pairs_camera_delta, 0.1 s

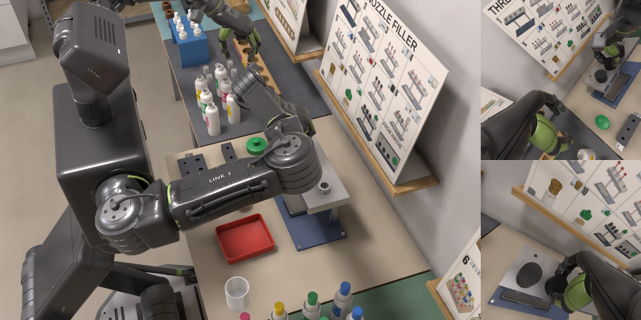R 131 -54 1306, 4 67 74, 99 -11 4, 31, tips 16 22 125, 24 67 125, 5 69 125, -10 41 58, -21 40 53. L -3 -286 1391, 5 67 74, -100 -3 9, 46, tips 16 -16 124, 24 -77 126, 6 -77 125, -10 -40 66, -21 -39 60. Base. Camera 1151, -5 -67 -74

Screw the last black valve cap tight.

R: position x=+1 y=+1 z=-1 rotation rx=+1.0 ry=+18.4 rz=+19.7 grip=-15 thumb thumb_x=+2 thumb_y=+36 thumb_z=-13 index index_x=-3 index_y=-17 index_z=-6 middle middle_x=+0 middle_y=-17 middle_z=-6 ring ring_x=+0 ring_y=+1 ring_z=-1 little little_x=+0 little_y=+1 little_z=-1 | L: position x=+0 y=+0 z=+0 rotation rx=+0.1 ry=+0.0 rz=+0.0 grip=+1 thumb thumb_x=+0 thumb_y=+0 thumb_z=+0 index index_x=+0 index_y=+0 index_z=+0 middle middle_x=+0 middle_y=+0 middle_z=+0 ring ring_x=+0 ring_y=+0 ring_z=+0 little little_x=+0 little_y=+0 little_z=+0 | base forward=+0 left=+0 turn_left=+0.0
